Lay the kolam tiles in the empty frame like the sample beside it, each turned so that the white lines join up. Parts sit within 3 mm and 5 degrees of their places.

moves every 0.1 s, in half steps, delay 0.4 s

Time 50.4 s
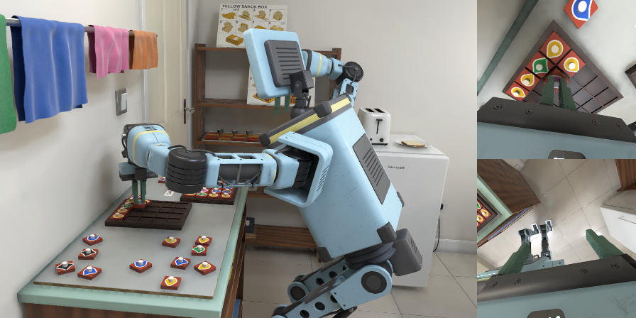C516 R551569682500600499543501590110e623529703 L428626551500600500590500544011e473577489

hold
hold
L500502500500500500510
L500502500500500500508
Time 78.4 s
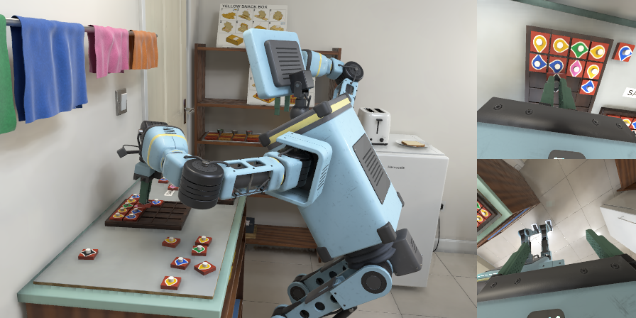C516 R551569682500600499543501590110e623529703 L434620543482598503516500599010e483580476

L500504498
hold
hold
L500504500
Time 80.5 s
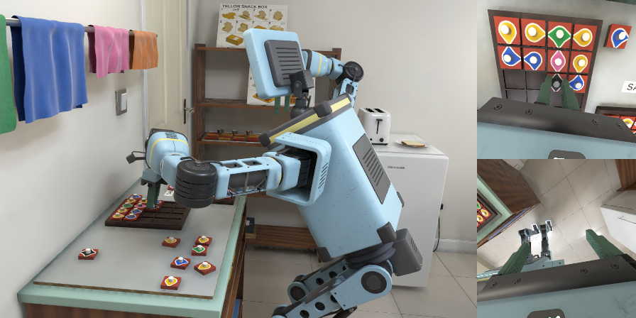C516 R551569682500600499543501590110e623529703 L437626550483598504522500598025e480581479

L456500379498498496500
L454500380498498496500
L454500380500498496500
L454502380500498496500
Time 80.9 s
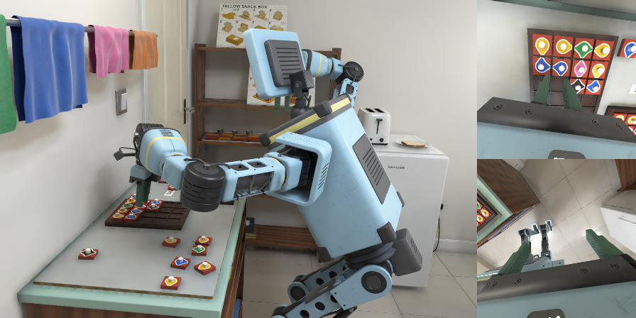C516 R551569682500600499543501590110e623529703 L431621534485599504521499598026e485581474

L456500383498498496500
Re498500500 L459500391e500492500
L464502407498500498500
L470504426
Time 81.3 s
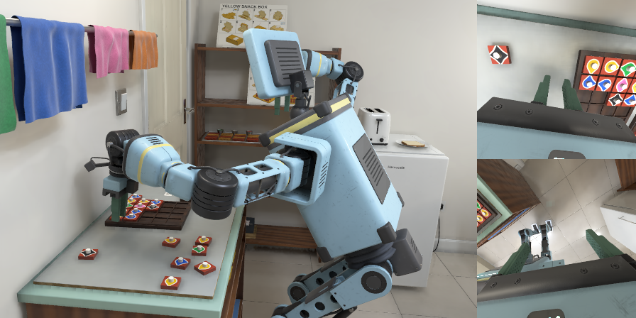C516 R551569682500600499543501590110e623529703 L422621507489599503520499598026e492583467

L480512452498500498500
L490518479
L496516496
hold
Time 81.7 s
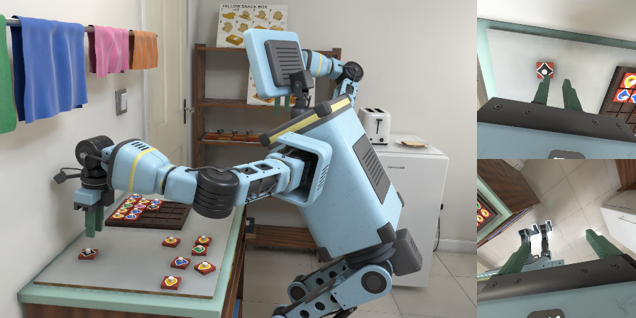C516 R551569682500600499543501590110e623529703 L413621484491600502519499598026e493582467

hold
hold
L498512500
L498524500500498500497
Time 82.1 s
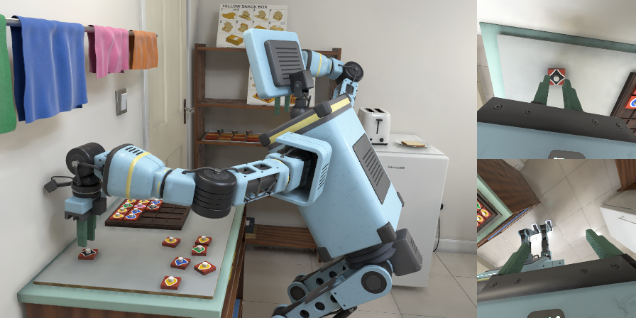C516 R551569682500600499543501590110e623529703 L412624480492600501519500598026e491582468

L498528500
L500524500500500500496
L500518500
L500512500
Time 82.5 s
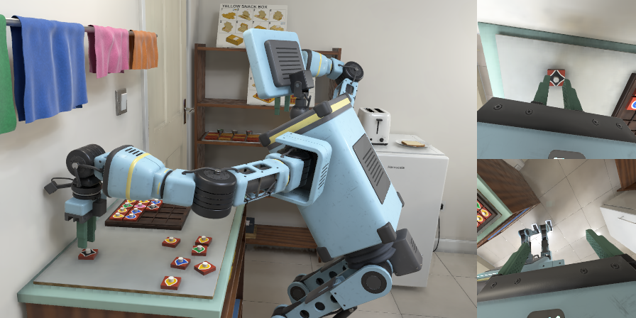C516 R551569682500600499543501590110e623529703 L411626480492600501519500598025e491583468

hold
hold
L500504500502500500482
hold
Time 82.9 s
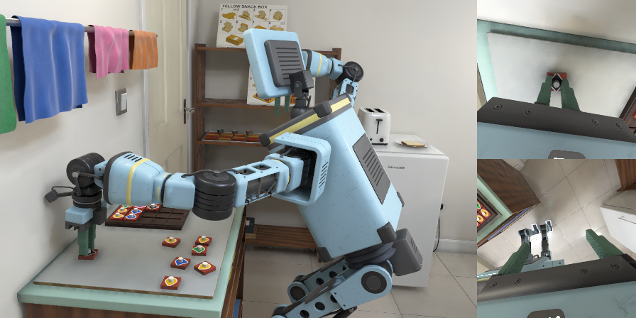C516 R551569682500600499543501590110e623529703 L411631480492600501518500598019e492584467

L500504500500500500500
hold
hold
hold
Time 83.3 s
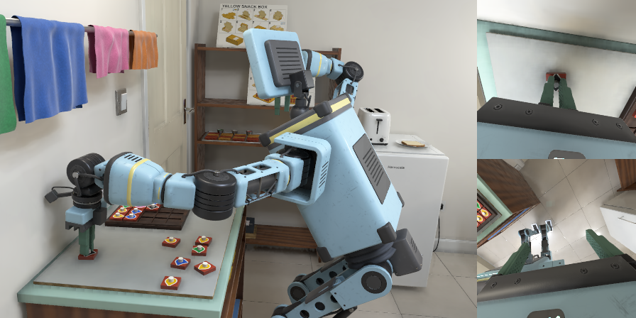C516 R551569682500600499543501590110e623529703 L411631480491600502518500598011e492584467

L500490500
L502472504
L512450527500502500500
L525442556500504500500
L537460583500504500500
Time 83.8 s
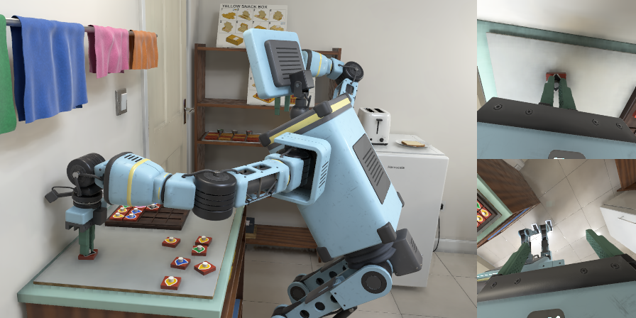C516 R551569682500600499543501590110e623529703 L411631480492600501518500598011e492584467

L545486603500504500500
L550498610500504498500
L550500612500504498500
Re498500500 L550500614500504500500e483490513
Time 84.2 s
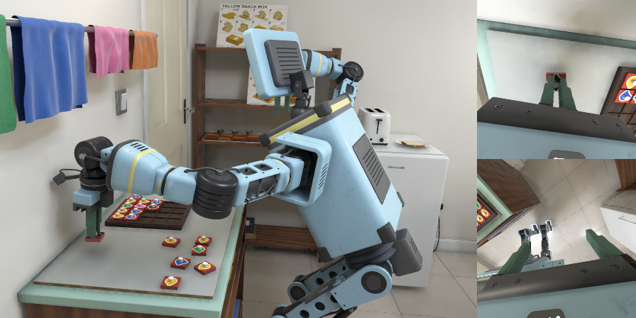C516 R551569682500600499543501590110e623529703 L415620488491600502520500598011e492582467

L548502610502504500500
L545500605502504498500
L540504591500504498500
L532510574
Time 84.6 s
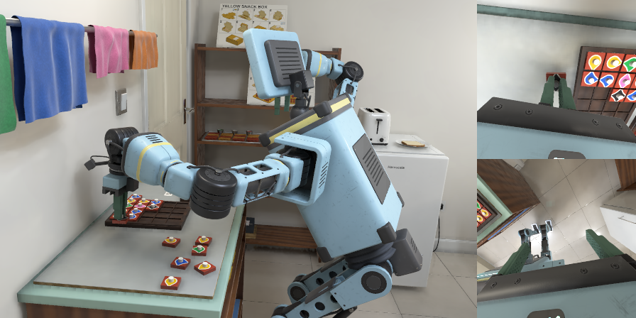C516 R551569682500600499543501590110e623529703 L425620513491600501523501597011e491583468

L525514554502502500500
L513518529
L503518508
L500512500
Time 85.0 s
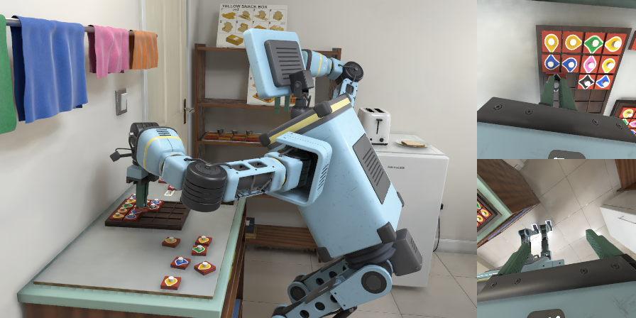C516 R551569682500600499543501590110e623529703 L434620535491600501526501597011e486581473

hold
hold
hold
L500504500
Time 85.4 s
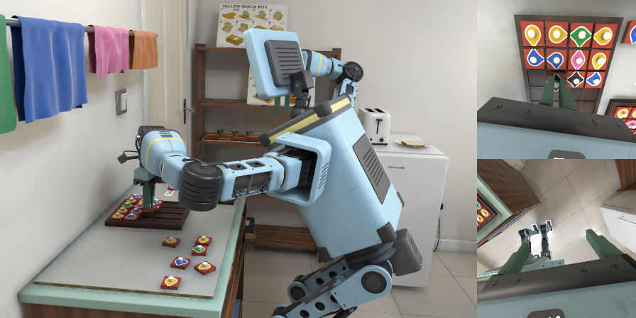C516 R551569682500600499543501590110e623529703 L437624540492600502526500596011e483582475

L500510502
L500514502500502500500
L500514500
L500512500
L498508500
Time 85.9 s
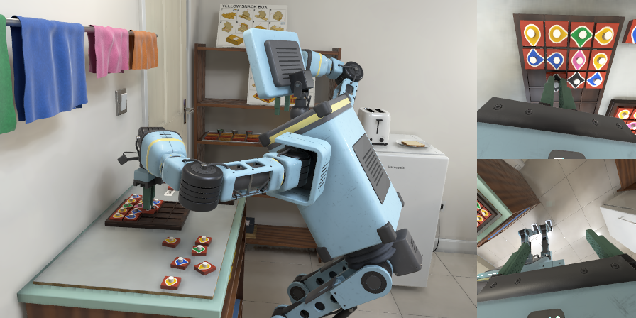C516 R551569682500600499543501590110e623529703 L437625540492600502526500596011e483582475

L498504500
L500502500
hold
hold
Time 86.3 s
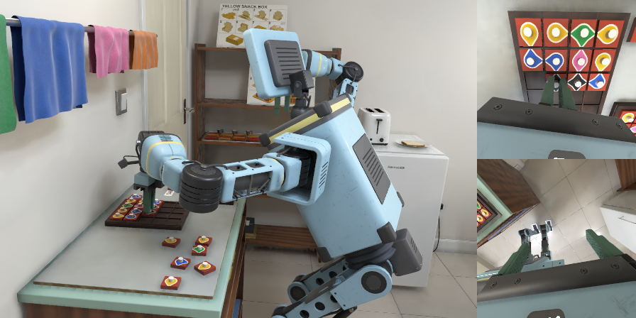C516 R551569682500600499543501590110e623529703 L437628540492600503527500596011e484583475

L500502500500500500510
L500502500500500500509
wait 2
L500494500500500500506
L500478500
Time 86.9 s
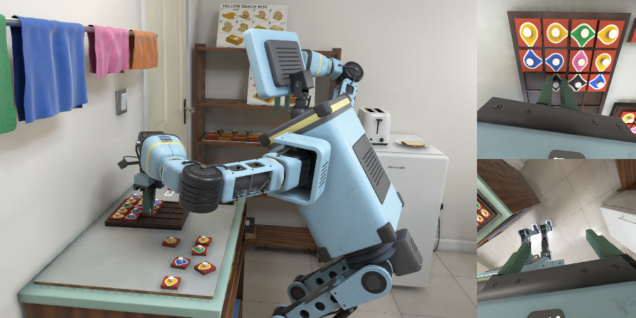C516 R551569682500600499543501590110e623529703 L437628540492600503527500596021e483583475

L488468523500500502500e482484520
L469468561500500504500e458480550
L454478590501500506500e442482575
L445492605503500506500e441486589
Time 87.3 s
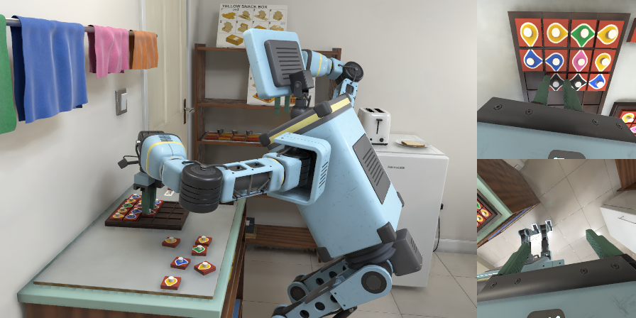C516 R551569682500600499543501590110e623529703 L437627540492600503527500596026e483583475

L445498605503498506500
L448500599503500508500
L455502586
L464504569503500506500
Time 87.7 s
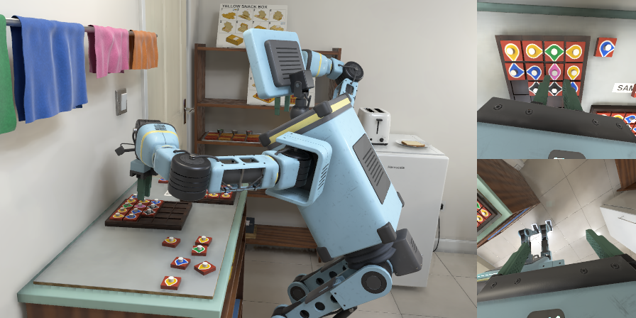C516 R551569682500600499543501590110e623529703 L429621555489599503527500596026e476579485

L476510544
L490516519
L498516504
hold
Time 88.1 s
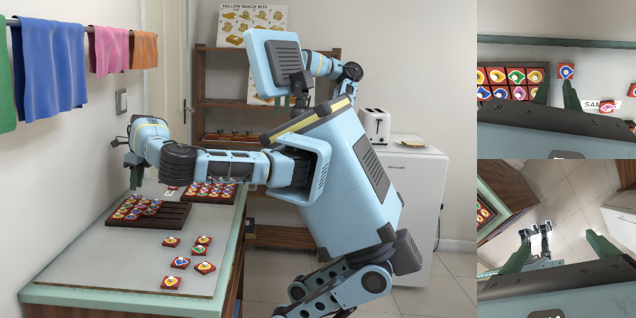C516 R551569682500600499543501590110e623529703 L418621575485599504527500596026e465578505

hold
hold
L498512498
L498524500500500500496
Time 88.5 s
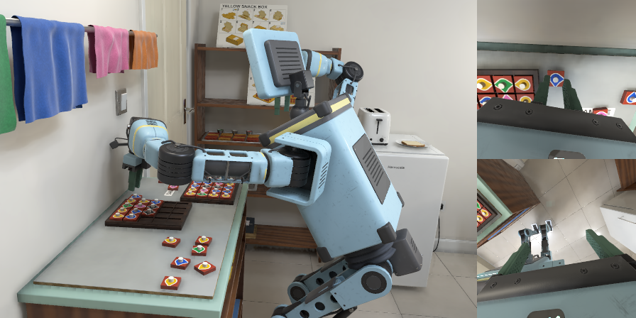C516 R551569682500600499543501590110e623529703 L416624579484599505527500596026e464579511

L500528500e500506498
L500526500500500500496e502502496
L500518500
L500510500
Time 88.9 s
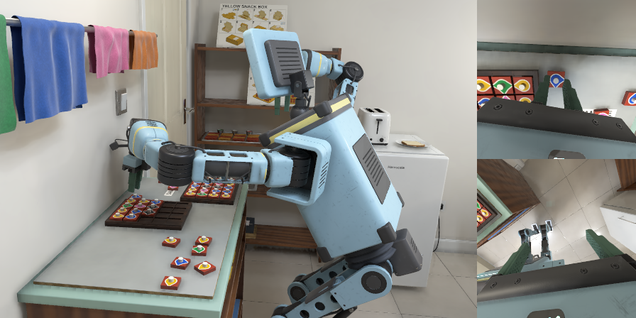C516 R551569682500600499543501590110e623529703 L416626579483599505527500596026e464580510

L500508500
L500504500500500500482
hold
hold
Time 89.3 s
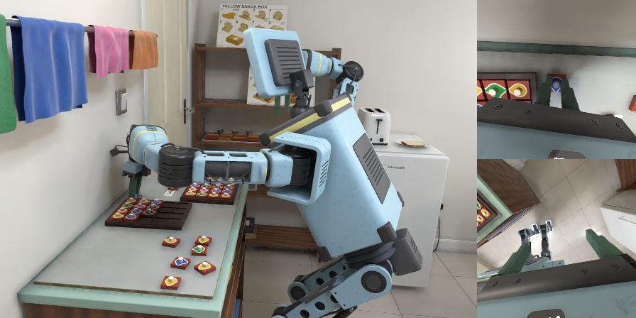C516 R551569682500600499543501590110e623529703 L416631579483598505527500596019e464581510

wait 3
L500488500
L501470494
L512448471
L523442442500498500500
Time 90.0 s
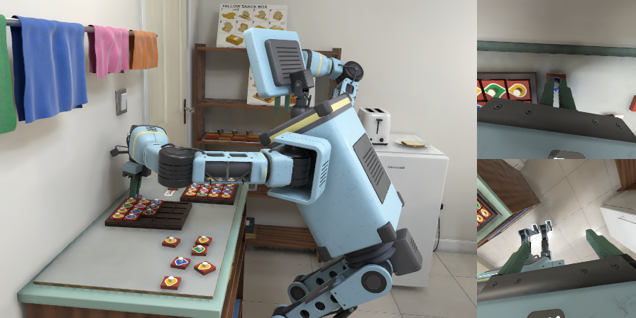C516 R551569682500600499543501590110e623529703 L416631579483598505527500596011e464581510

L535460413
L541486392
L544498384500498498500
L546502384
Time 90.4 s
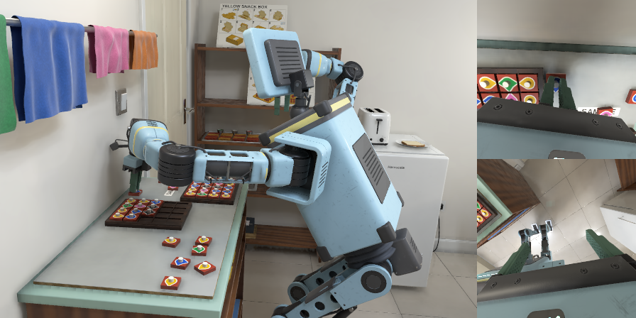C516 R551569682500600499543501590110e623529703 L417623575483598505527500596011e464579507

L543502392
L538504404
L530510423498498500500
L521514444
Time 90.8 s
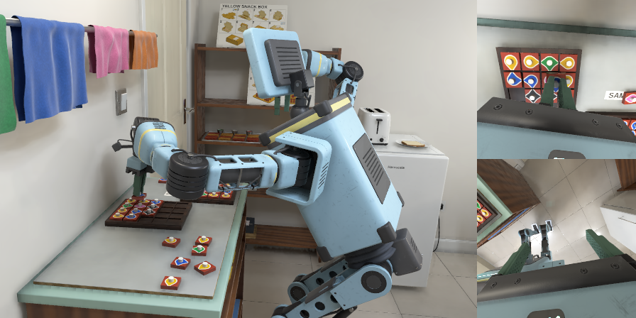C516 R551569682500600499543501590110e623529703 L427619552483598505525499597011e474579487

L511518469
L503518490
L500512500
hold
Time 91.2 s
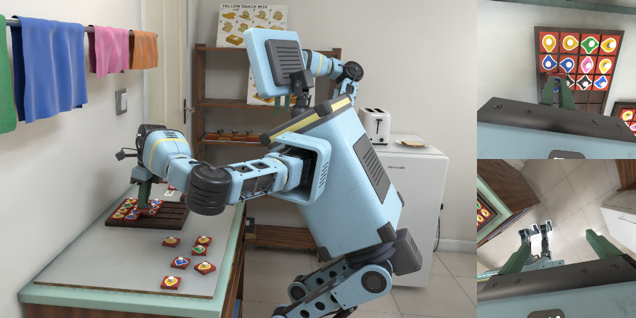C516 R551569682500600499543501590110e623529703 L435621532483598504525500597011e488582470

hold
hold
L500504500
L500510502
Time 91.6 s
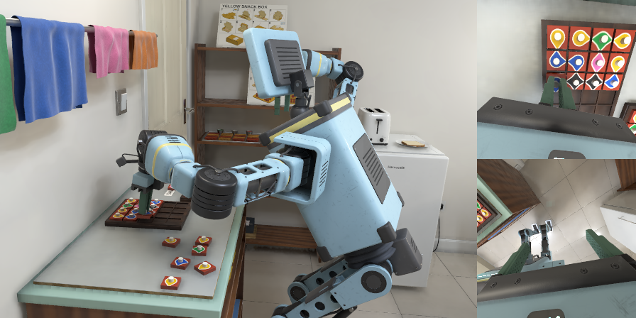C516 R551569682500600499543501590110e623529703 L436624530483598504525500597011e492583467

L502514502
L500514500
L500512498
L500510500
hold
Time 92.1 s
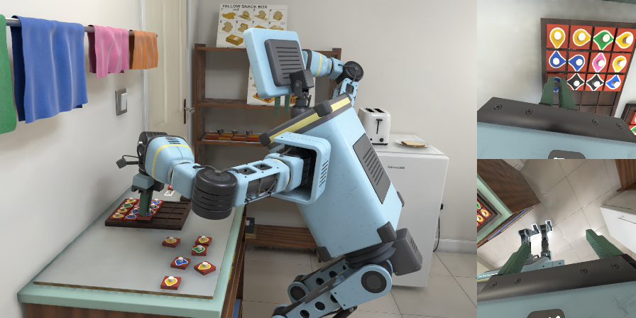C516 R551569682500600499543501590110e623529703 L436625530483598504525500597011e492583467

hold
L500500500
hold
hold
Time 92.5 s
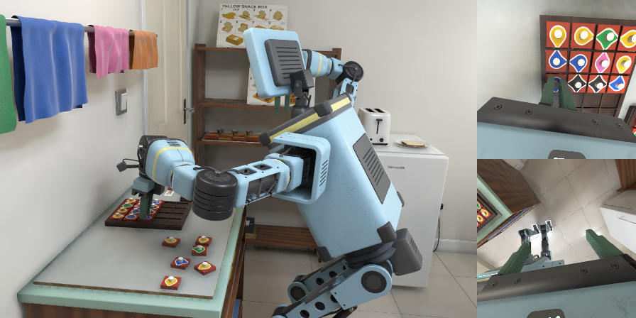C516 R551569682500600499543501590110e623529703 L436627530483598504525500597011e492583467

hold
L500500500500500500510
L500500500500500500509
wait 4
L500496500500500500506
L500482500
L507472487500500498500
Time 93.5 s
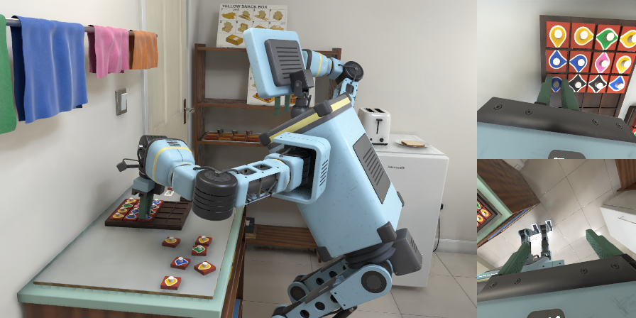C516 R551569682500600499543501590110e623529703 L436627530483598504525500597020e492583467

L526470456499500494500
L546474426499500492500
L556486407497502492500
L562496398497502492500
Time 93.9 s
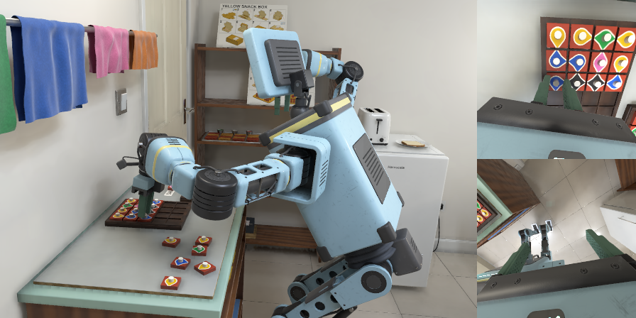C516 R551569682500600499543501590110e623529703 L436625530483598504525500597026e492583467

L564502398497502492500
L562502398497502492500e591512464
L562500398497500490500e590514472
L560500401497500490500e588508478
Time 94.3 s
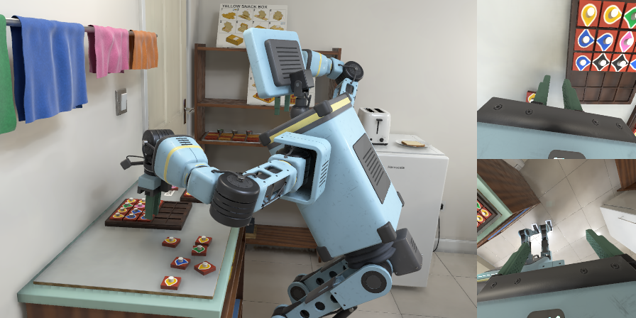C516 R551569682500600499543501590110e623529703 L447620513488599503525500597026e504583459

L556502409497502490500e585484485
L548504424497502492500e574470492
L537506439497500494500e558480495
L524510456
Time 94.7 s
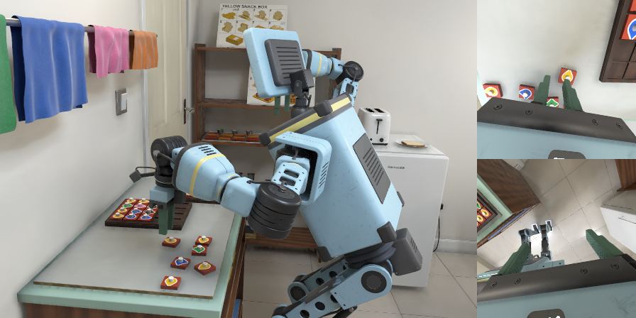C516 R551569682500600499543501590110e623529703 L461620490494600502526500597026e525586451

L510516479
L504516496
L500508500
hold
